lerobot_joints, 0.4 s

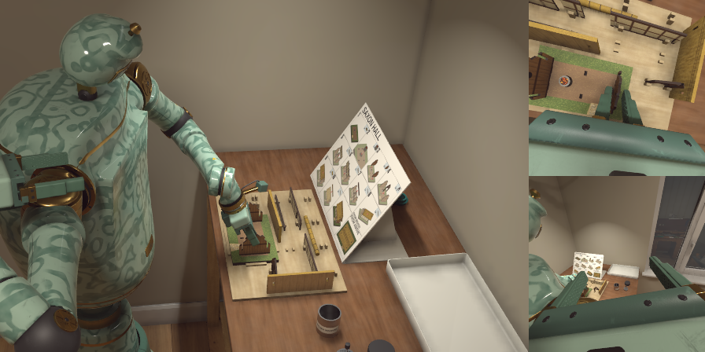R joints 86 66 56 144 -96 144 -5, 108 -296 624, 84 53 -8, 53 -82 20, 110. L joints 16 48 -51 125 46 -102 -73, 362 242 76, 41 11 -91, 27 -96 1, 18. Torso joints 418. Base. Camera 500 -1187 1276, -7 82 -57, 99 11 5
{"right_j1.pos": 86.3, "right_j2.pos": 66.2, "right_j3.pos": 55.5, "right_j4.pos": 143.5, "right_j5.pos": -96.3, "right_j6.pos": 144.3, "right_j7.pos": -5.0, "right_grip.pos": 100, "left_j1.pos": 16.3, "left_j2.pos": 47.5, "left_j3.pos": -51.1, "left_j4.pos": 124.8, "left_j5.pos": 46.2, "left_j6.pos": -101.8, "left_j7.pos": -73.4, "left_grip.pos": 17, "t1.pos": 417.5, "forward.pos": 0.0, "left.pos": 0.0, "turn_left.pos": 0.0}

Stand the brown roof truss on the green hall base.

{"right_j1.pos": 86.3, "right_j2.pos": 66.2, "right_j3.pos": 55.5, "right_j4.pos": 143.5, "right_j5.pos": -96.2, "right_j6.pos": 144.2, "right_j7.pos": -5.0, "right_grip.pos": 100, "left_j1.pos": 17.0, "left_j2.pos": 49.3, "left_j3.pos": -45.0, "left_j4.pos": 130.5, "left_j5.pos": 57.2, "left_j6.pos": -107.5, "left_j7.pos": -63.5, "left_grip.pos": 17, "t1.pos": 417.5, "forward.pos": 0.2, "left.pos": 0.0, "turn_left.pos": 0.0}
